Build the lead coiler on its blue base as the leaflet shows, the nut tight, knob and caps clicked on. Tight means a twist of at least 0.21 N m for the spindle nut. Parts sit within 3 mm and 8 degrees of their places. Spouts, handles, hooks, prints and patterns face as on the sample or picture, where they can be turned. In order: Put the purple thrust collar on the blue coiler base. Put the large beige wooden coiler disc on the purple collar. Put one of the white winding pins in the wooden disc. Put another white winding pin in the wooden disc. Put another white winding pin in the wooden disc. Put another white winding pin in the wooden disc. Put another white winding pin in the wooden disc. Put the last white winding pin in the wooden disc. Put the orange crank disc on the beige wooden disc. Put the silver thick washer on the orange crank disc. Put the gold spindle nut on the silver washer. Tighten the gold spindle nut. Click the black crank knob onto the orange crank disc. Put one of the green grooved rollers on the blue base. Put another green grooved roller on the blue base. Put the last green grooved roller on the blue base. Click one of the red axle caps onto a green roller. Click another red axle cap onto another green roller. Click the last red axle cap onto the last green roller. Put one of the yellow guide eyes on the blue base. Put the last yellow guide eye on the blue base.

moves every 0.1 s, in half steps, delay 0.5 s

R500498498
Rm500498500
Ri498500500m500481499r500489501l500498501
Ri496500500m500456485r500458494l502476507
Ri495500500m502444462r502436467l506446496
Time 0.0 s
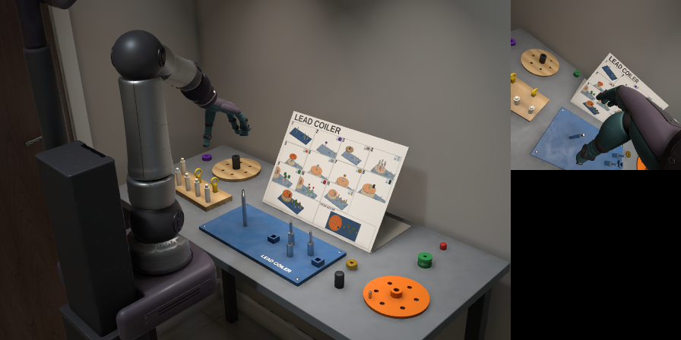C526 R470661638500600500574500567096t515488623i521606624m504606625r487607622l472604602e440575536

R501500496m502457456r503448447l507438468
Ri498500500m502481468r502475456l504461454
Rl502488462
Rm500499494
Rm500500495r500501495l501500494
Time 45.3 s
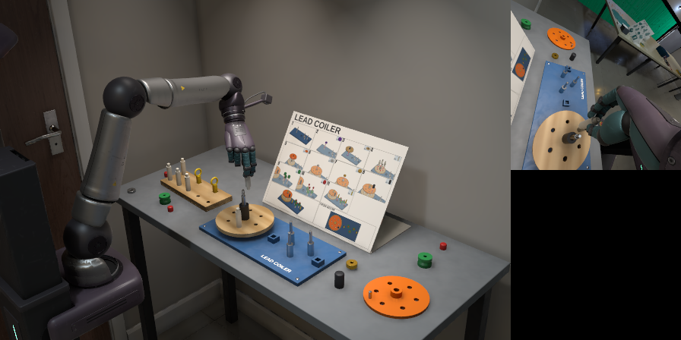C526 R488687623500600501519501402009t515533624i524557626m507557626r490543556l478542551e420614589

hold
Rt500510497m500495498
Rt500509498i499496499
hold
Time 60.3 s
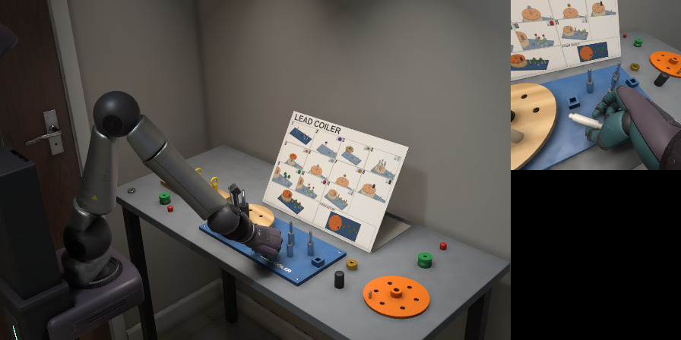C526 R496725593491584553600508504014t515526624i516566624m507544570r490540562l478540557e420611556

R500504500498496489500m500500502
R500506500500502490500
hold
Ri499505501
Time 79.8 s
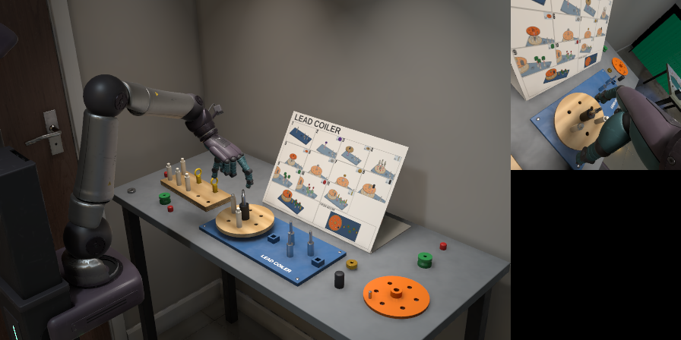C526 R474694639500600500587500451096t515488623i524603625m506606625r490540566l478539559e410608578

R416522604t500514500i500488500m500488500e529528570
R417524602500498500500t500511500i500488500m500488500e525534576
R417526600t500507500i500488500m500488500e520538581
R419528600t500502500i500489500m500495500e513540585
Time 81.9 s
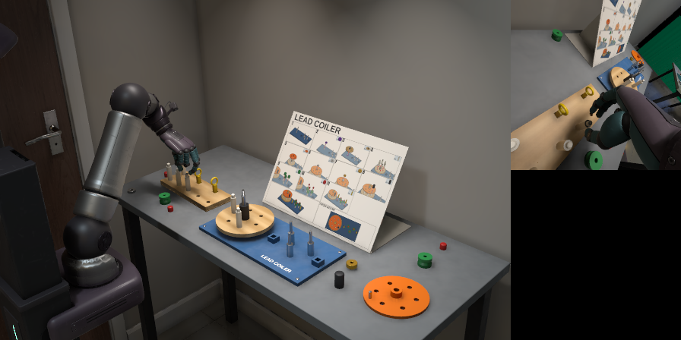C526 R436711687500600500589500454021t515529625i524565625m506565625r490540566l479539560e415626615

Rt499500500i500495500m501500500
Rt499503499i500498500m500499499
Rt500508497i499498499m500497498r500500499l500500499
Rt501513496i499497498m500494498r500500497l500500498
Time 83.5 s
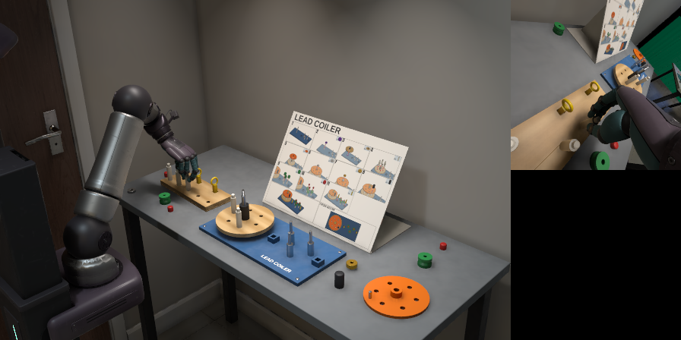C526 R436712687500600499588500453008t515535625i524557625m506559625r490540559l479540554e415626616

R553474406500544500500e514472450
R560476393500542500500e512466439
R564480385500538500500r499501499e507466434
R564482383500534500500e504466431
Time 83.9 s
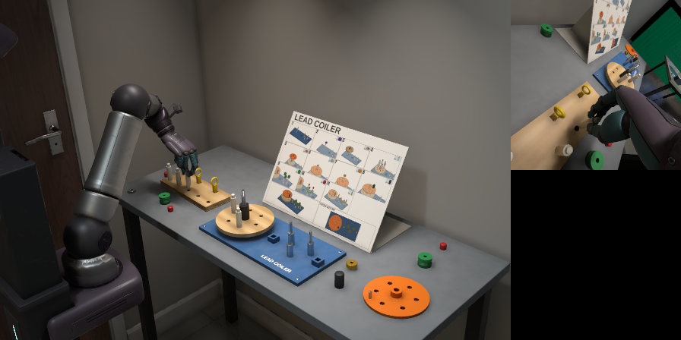C526 R438707682500600500579500438008t516535625i524557625m506559625r490541557l478541552e416625614

R565484382500532500500e501468434
R565484382500532500500e498472436
R566488382500536500500e499476442
R566490384500538500500e499482451
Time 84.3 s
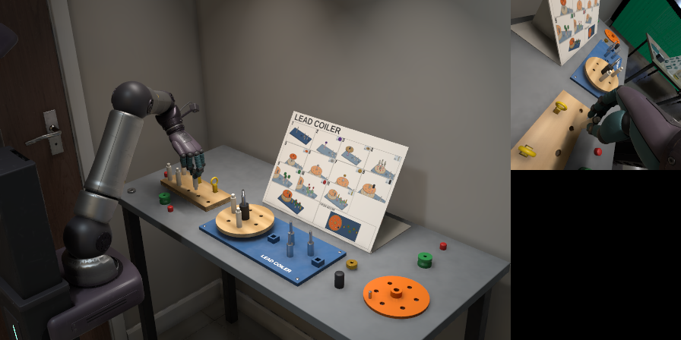C526 R446704669500600500563500423008t516535625i524557625m506559625r490542556l478542551e418620605

R560494393500542500500e505488462
R553500406498544500500
R540506425498544500500
R529512445500544500500
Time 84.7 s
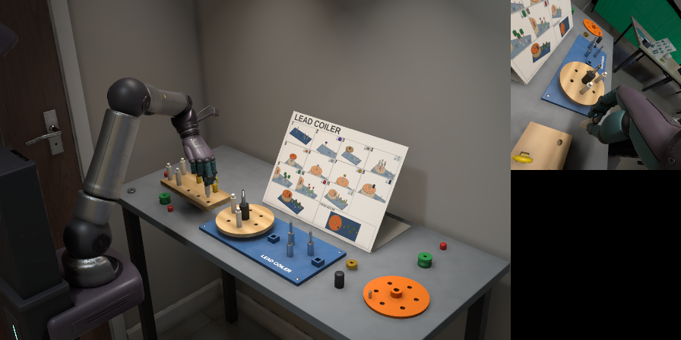C526 R457702650500600500548500412008t516535625i524557625m506559625r490542556l478542551e418615593

R518518465500536500500
R508524481500526500500
R502522492
R499514498500506500500
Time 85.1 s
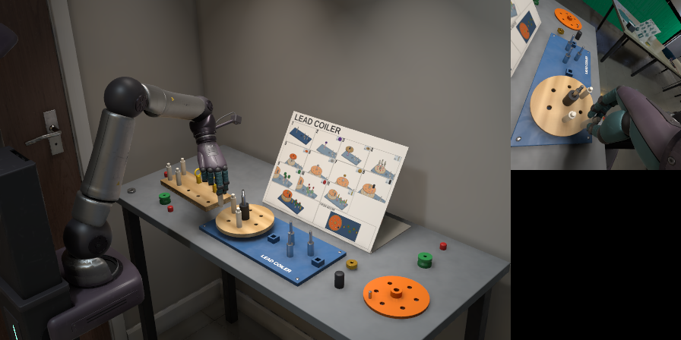C526 R468701631500600500522500402008t516535625i524557625m506559625r489542556l478542551e419613588

R499506498
hold
hold
R500502500t501512496i499495498m500494498r500501500
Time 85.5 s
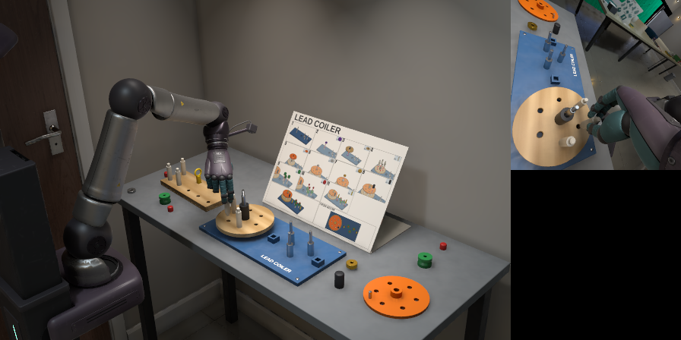C526 R471704627500600500506500400008t516535625i524557625m506559625r490542556l478542551e422615589

R502506500498500500500t501514495i499494497m500493497
R502510500m500492497
R500516498t501512496i499494498
R499520498
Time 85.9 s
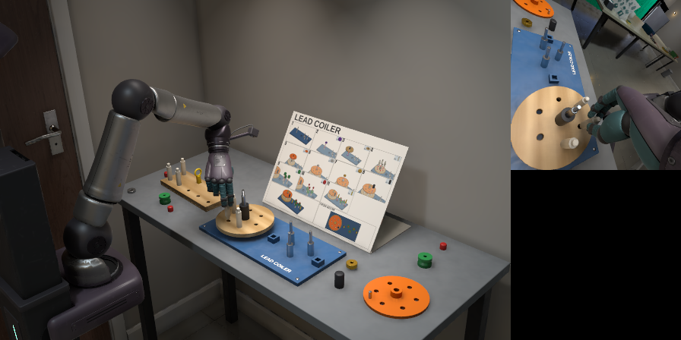C526 R471706627500600500504500400008t516535625i524557625m506559625r490542556l478542551e422615589

R499524498
R500530500t501513496
R500534500t501515495
R500524500t500517494m499490496
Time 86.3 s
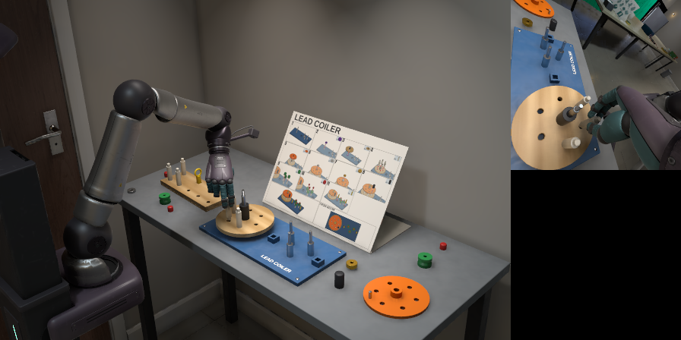C526 R471707627500600499504499400007t516536624i524557625m506559626r490543556l478542551e423616590

Ri499497499
Rt498514495m500489495
hold
hold
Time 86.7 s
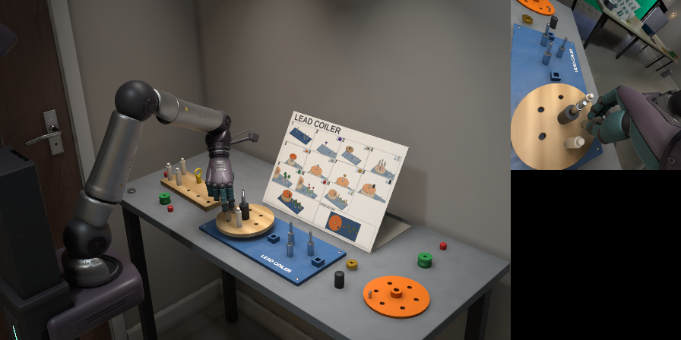C526 R471711628500600499504499400003t518538624i523552623m506560625r490543556l478542551e424617592

R500502498t497513495m500491496
R500496498500502500500
R499496498500508500500m499489496
R496498499500516500500
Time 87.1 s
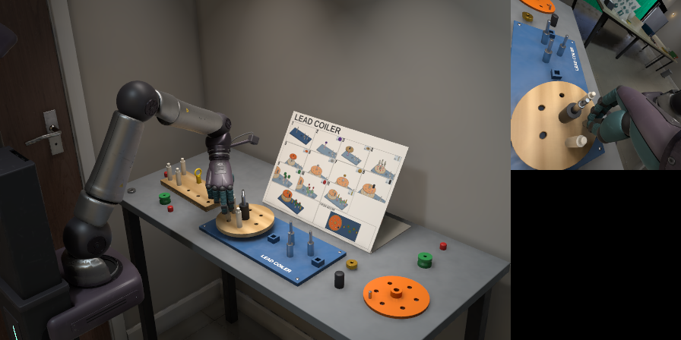C526 R471712628500600499504499400002t518539624i523551623m506560625r490543556l478542551e425617592

R497500497501522502500t496510497i500499500m499490496
R500500498503526505500t496505498i500502500m500492497
R505502495504530509500t495504499i500503501m500493498e527514500
R507500496506530512500
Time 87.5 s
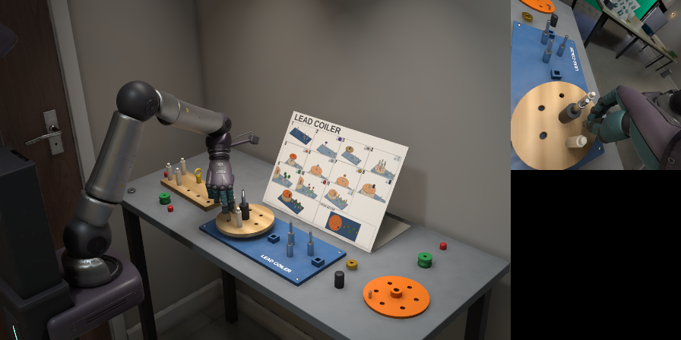C526 R471711628500600499502499400002t518539624i523551623m506560625r490543556l478542551e424617592

R508502494505528514500
R507502496507526514500t498507498m500493497
R506502493507520514500t499507498m500494497
R506500493507512514500t499509497i500499500m500493497
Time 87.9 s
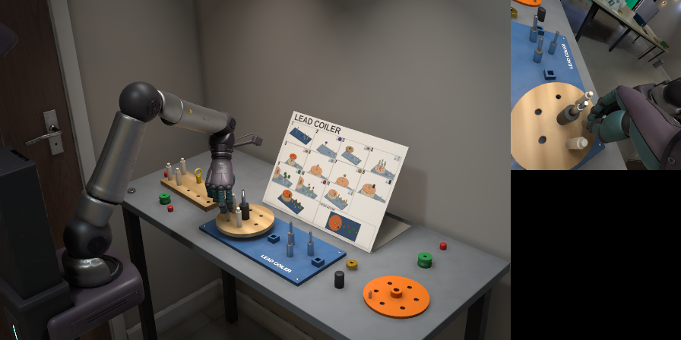C526 R471711628498600500489500401004t517537624i523552623m506560626r490543556l478542551e427618593

R503500495506506510500t499507498m500494498
hold
R500500498
Ri500501500
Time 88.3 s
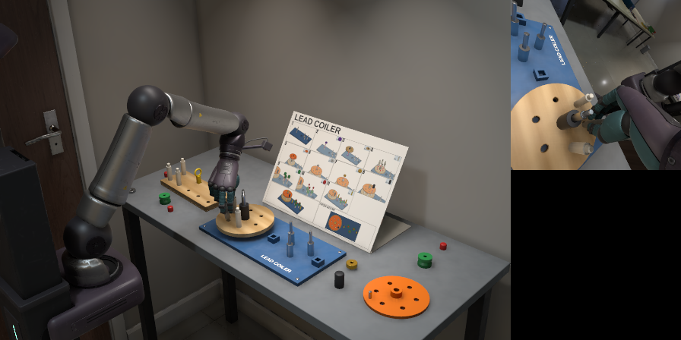C526 R472712627489599504473501404006t515536625i523554624m506559626r490543556l478542551e431620592

hold
hold
R500502498501500502500
R500504498
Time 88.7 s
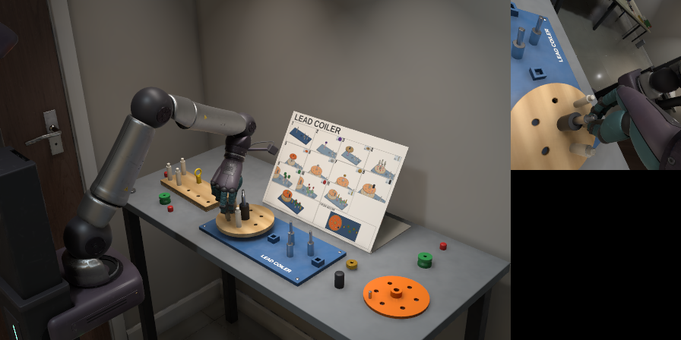C526 R472712627486599507471502404005t515536625i523553624m506560626r490543556l478542551e432621592

R501506496503500505500
R501508496503500505500t500508498i500499500m500493497
Rt500509497m500492496
Rt500511496i500498499
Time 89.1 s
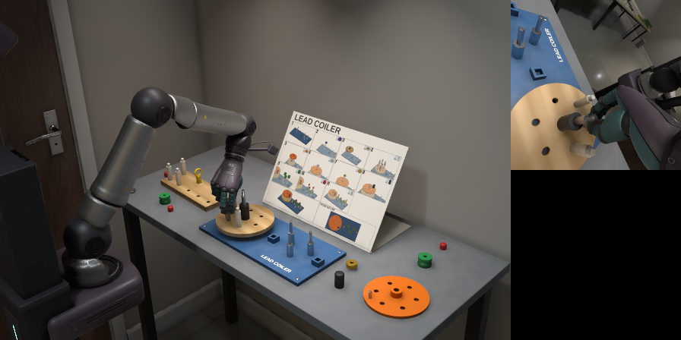C526 R472712627486599507471502404006t515536625i523554624m506560626r490543556l478542551e432621592

Rt500513496i500497499m500491496
Rt500514496i500497499m499490496
Rt500515495i499497499m499489495
hold
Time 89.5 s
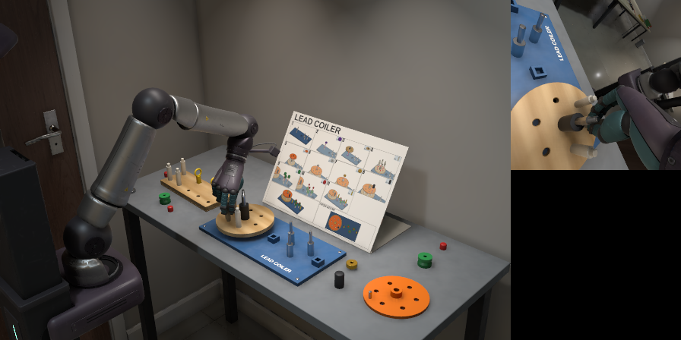C526 R472713627483598508471503404005t515536624i523553624m506559625r490543556l478542551e433622591

Rt500507498i500500499m500494498
R499500498t500499500i501501500m501500500
Rt500497500i501503501m501502500
R498498500t500495500i500505501m500504500
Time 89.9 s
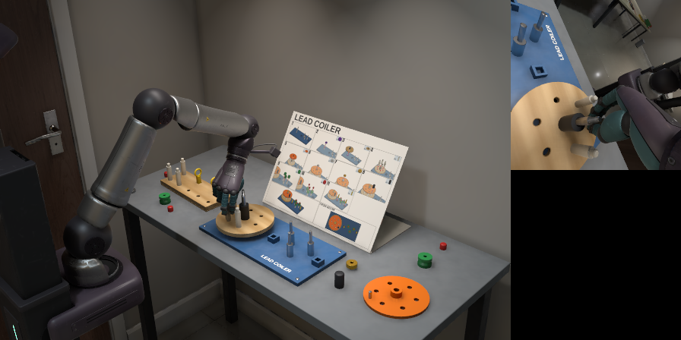C526 R472713627483598508471503404002t516538624i522550623m506560625r490543556l478542551e433622591

R498492500t499489500i500513502m500510500r500499502l500499501
R498480500t499488500i501513502m500509500r500500504l501497503
R499468498t499492500i501511501m500503500r500499505l500499504
R500462498t500498500r501497505l501499503
R500458498i500503500r500497504l500501504
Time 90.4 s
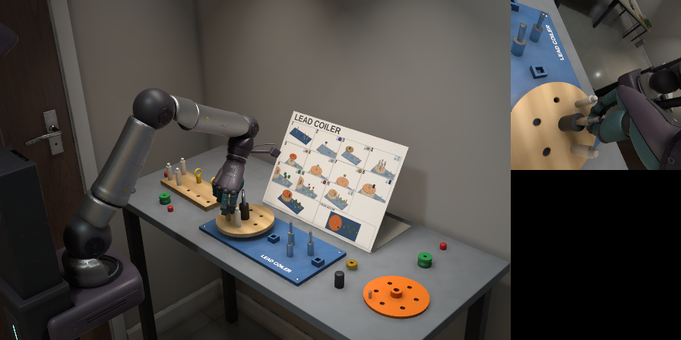C526 R472713627483598508471503404006t516536624i523552623m507562626r490543556l478542551e433622591

R500458498r500498503l501499504
R499458498r500500502l501499504
R499460498r500500502
R499468498
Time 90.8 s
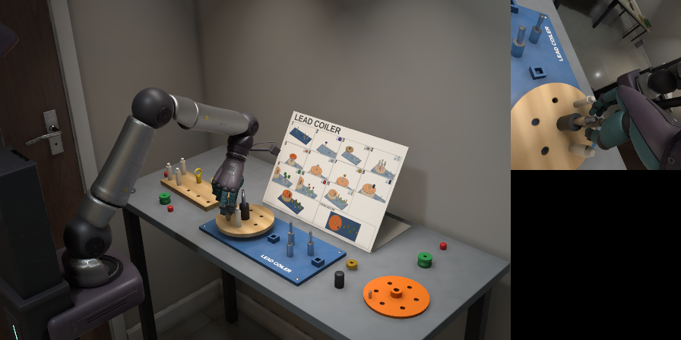C526 R472709627483598508471503404028t515525624i524566625m506569626r490541561l478540555e432621591

Rr500501501
Rr500501501
hold
hold
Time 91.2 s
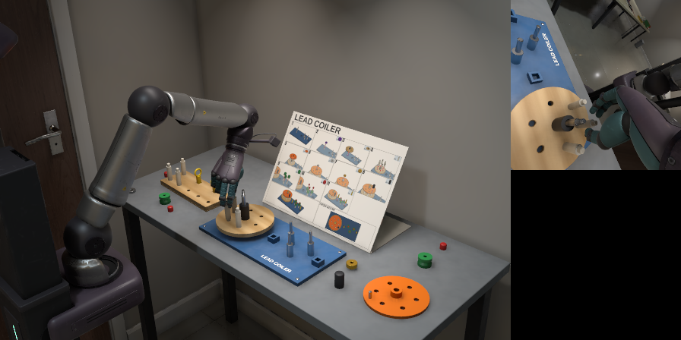C526 R472702627483598508471503404027t515526624i524567625m506568626r490540565l479539559e430619590

hold
hold
R498500500
hold
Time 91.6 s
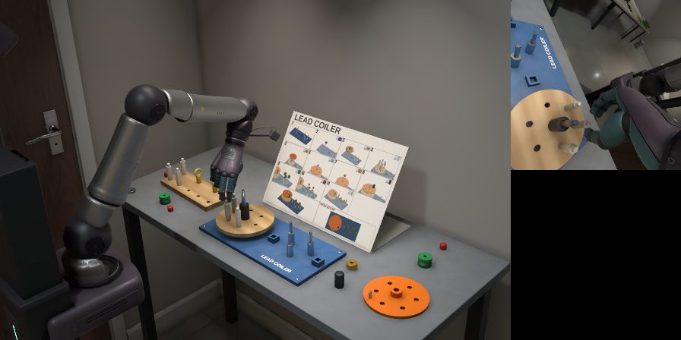C526 R472700627483598508471503404027t515526624i524567625m506568626r490540566l479539559e429619589

hold
R499500498500494498500t500505500i500496500m500494500e501500494
R497500497499486496500
R496498499498474491500t500505500i500495500m500494500
R494498501497464487500t500505500i500495500m500494499
R492498500498458483500t500504500i500495500m500494500
R492500498496456483500t500504500i500495500m500494500
R492498498496456483500t500505500i500495500m500495500
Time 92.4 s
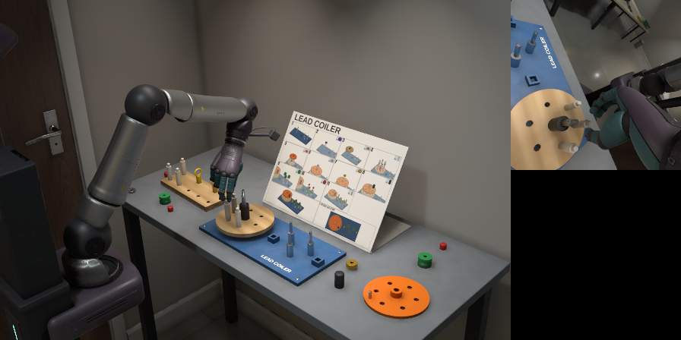C526 R472700627484598508474503404021t515529625i524565625m506564626r490540566l479539559e429618589

R492498500496456483500t499505500i500495500m500494500
R494498501497462485500t499505500i500495500m500495500
R494500499498472489500t500505500i500495500
R497504497499484494500
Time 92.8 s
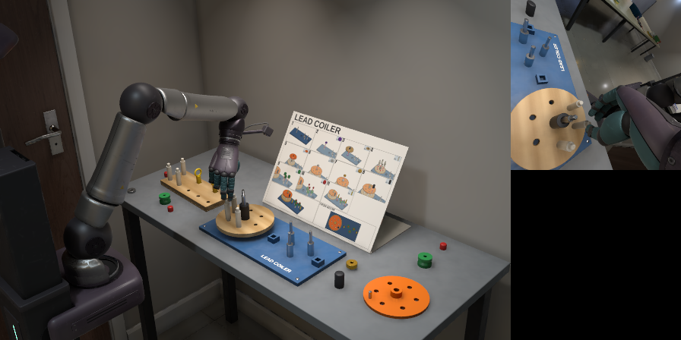C526 R471700627491600503495503400009t516534625i524559625m506557626r490540566l479539559e424616588

R499508498t501505498i499497499m500497498r500500499
R500514498t501510496i499495498m500495497r500500497l500500498
R500518498t501512496i499494498m499494497
R500520498t500504499i500498499m500498499r500500497l501500497
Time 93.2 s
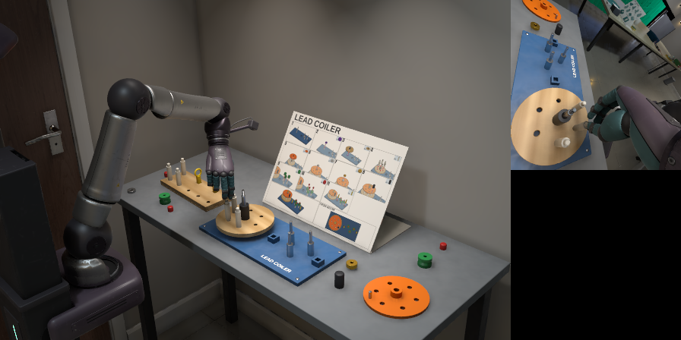C526 R471700627499600500518500402000t515539625i524553626m506551626r490540566l479539559e419613586

R498520500r500500497l501500497
R498524500t500505498m500499500
R498526500t500507498i499497499m500496500r500501498l500501499
R498522500l500501499
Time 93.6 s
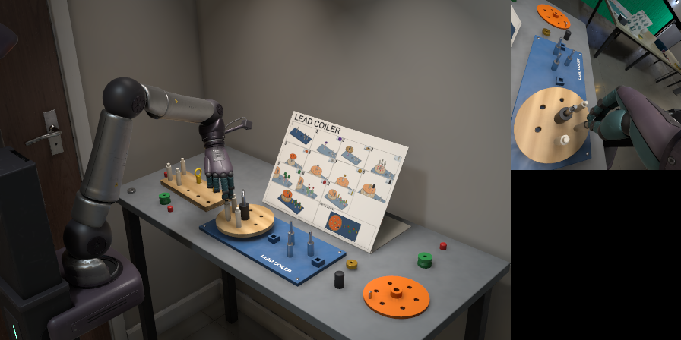C526 R471702627500600500521500402000t515542624i524551625m507550625r490540564l479539558e419613586

hold
R498520500r499501499l500501499
Rt500508497m499498500
Rt500510496i499496498r500501498l500501498
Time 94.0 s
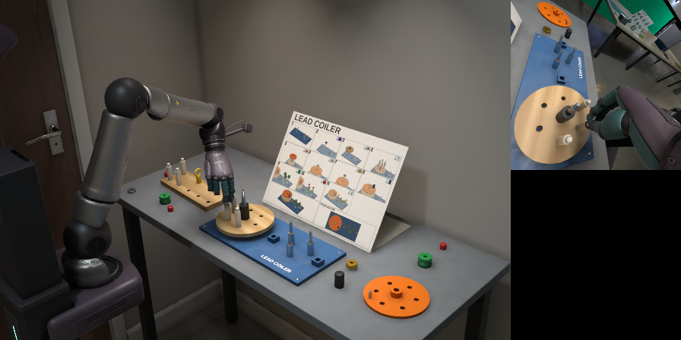C526 R471704627500600500521500402000t515542624i524551625m506549624r490540561l479539555e419613587

hold
R500508498t500507498i499497499m500499500l500500499
R501490496t499497500i500504500m501509501r500500502l500500502
R497478503500492502500t499485501i500513500m501517501r500499505l501498506e496494491
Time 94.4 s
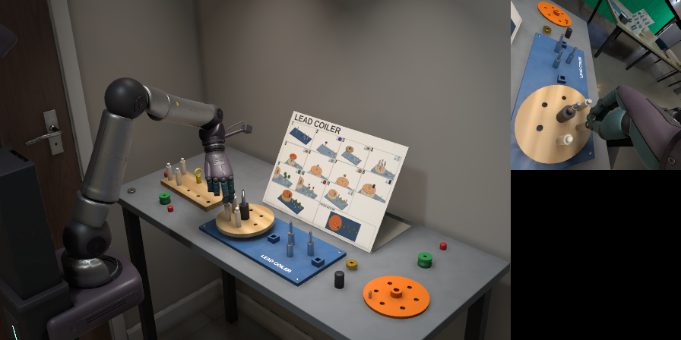C526 R471704627501600501521500402000t516542624i524551625m506546623r490542560l479541554e419613587

R491470514500480500500t498482501i501515501m501520502r500499504l500499504e489490487
R475470537500466500500t499485501i500513500m500515501l500500503
R456478566500458500500r500500502l500500502
R439486593500458500500
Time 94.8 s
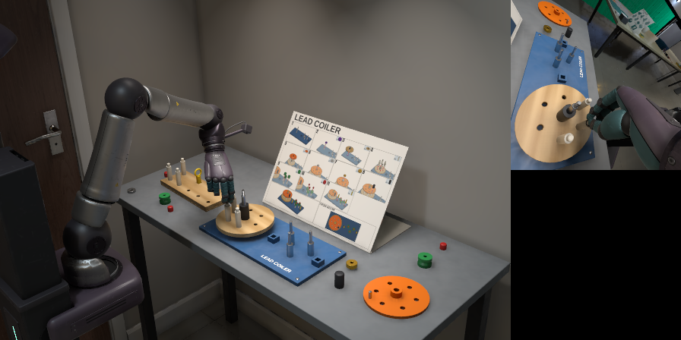C526 R470704627500600501521500402000t517543623i524553625m506548624r490542559l478541553e419613587

R431494611500462500500r500500502
R425498618500466500500r500500502
R425502620500470500500r500499501
R425504620500474500500r500499501e509532568
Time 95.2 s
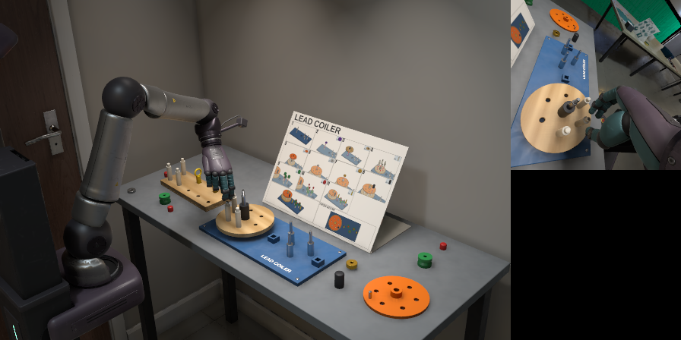C526 R467700632500600500536500407026t515526624i524567625m506568625r490541563l478540558e417612586

R425506620502476500500e508538574
R425508618502476500500e505542577
R425508618502474500500e496544581
R425510618502472500500e489548584
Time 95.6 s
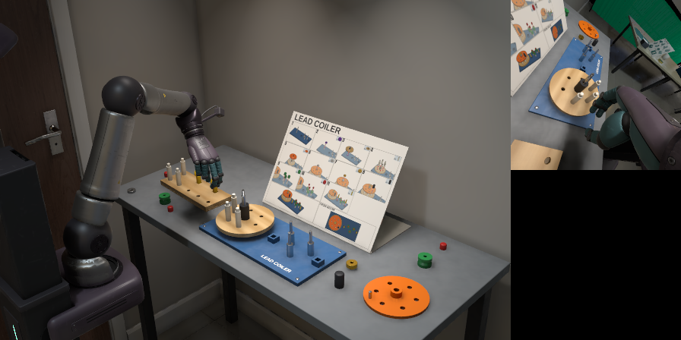C526 R454699654500600500556500417028t515525625i524568625m506568625r490541566l479539559e416614594

R425514618500468498500e482552584
R429518611500464498500
R436522600502458500500
R452524575502460500500
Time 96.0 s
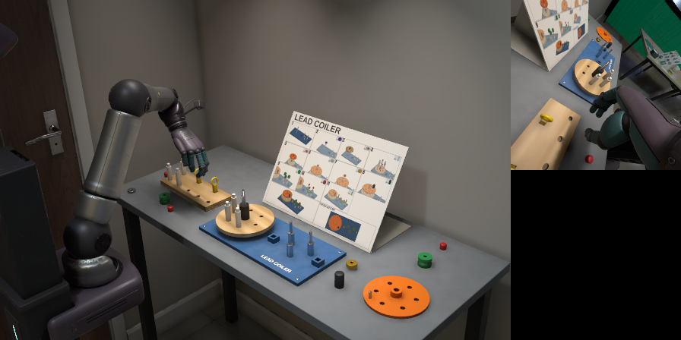C526 R443701672500600500566500425028t515525625i524568625m506568625r490540566l479539559e417621607

R471520547502464500500
R485514521502476500500
R494506507502486500500
R498502500
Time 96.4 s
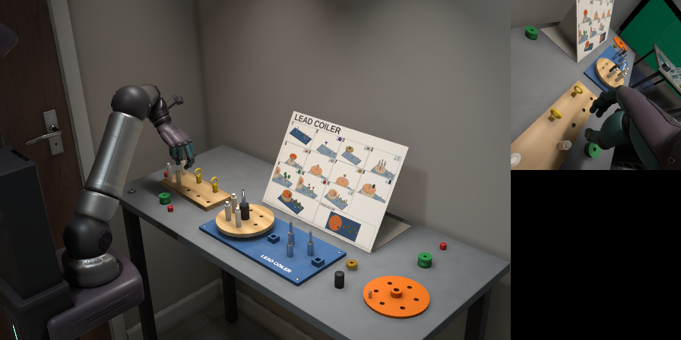C526 R429704693500600500581500442028t515525625i524568625m506568625r490540566l479539559e414629620

hold
hold
hold
hold
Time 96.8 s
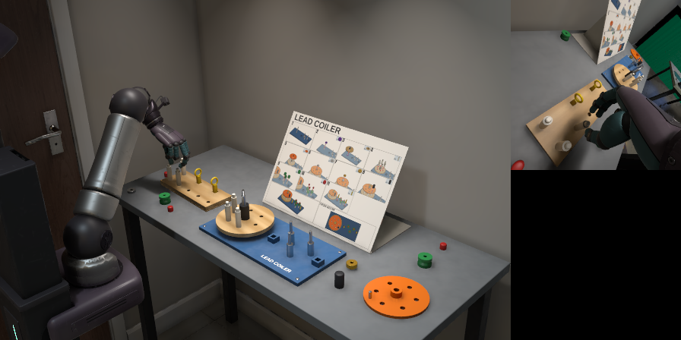C526 R427706697500600500588500453028t515525625i524568625m506568625r490540566l479539559e412631623

hold
R501498496
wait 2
R501516496
R503534497t500506500i500496500m500495500
R503548495498500500500
R501546496i500496500m500495500
R499530496t500505500i499496500m500495500
